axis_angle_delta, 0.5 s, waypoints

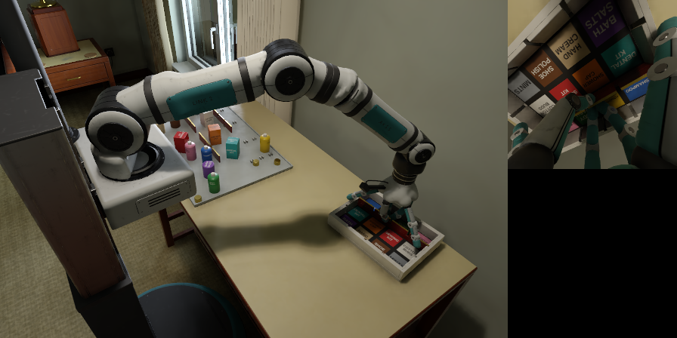R 660 -314 46, -5 0 -100, 100 8 -5, 4, tips 0 -6 146, 114 -37 128, 7 10 146, -7 10 146, -114 -37 128. Base. Camera -45 -661 799, 43 64 -64, 83 -55 0

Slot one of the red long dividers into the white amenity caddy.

position: -0.1 0.3 1.6; gripper: 2.2; thumb: 0.0 -1.2 0.0; index: 0.0 0.0 0.0; middle: 0.5 0.7 0.0; ring: -0.5 0.8 0.0; little: 0.0 0.0 0.0
base: 0.0 -0.1 0.0
